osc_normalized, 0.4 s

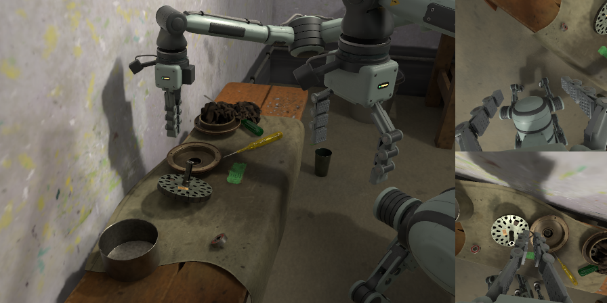R 627 -503 152, 7 -1 -100, -66 -75 -4, 10. L 515 -72 269, 0 0 -100, 0 -100 0, 116. Camera 916 304 614, -40 -75 -53, -88 48 -2

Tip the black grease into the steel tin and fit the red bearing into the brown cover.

[0.387, 0.440, -0.007, -0.022, -0.228, -0.002, 1.00, 0.000, 0.000, 0.000, 0.000, 0.000, 0.000, -1.00]
